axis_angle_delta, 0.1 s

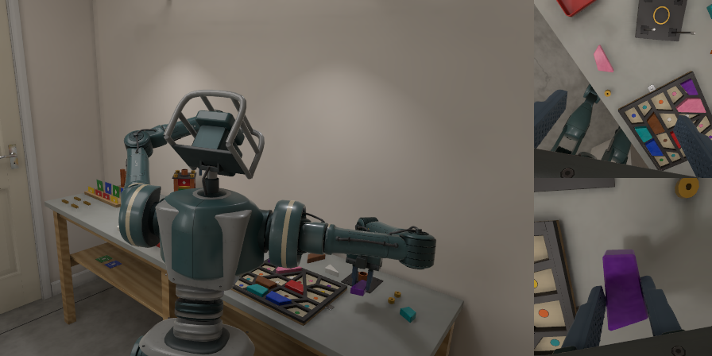R 318 -430 76, -1 1 -100, -28 -96 0, 37. L 477 149 374, 0 0 -100, 35 -94 0, 110. Base. Camera -940 -361 764, 94 21 -26, 22 -97 4

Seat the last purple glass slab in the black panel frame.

right position: 2.3 2.8 0.1; rotation: -0.02 -0.01 -1.00 23.6; gripper: 0.0
left position: 0.0 0.0 0.0
base: 0.0 0.0 0.0
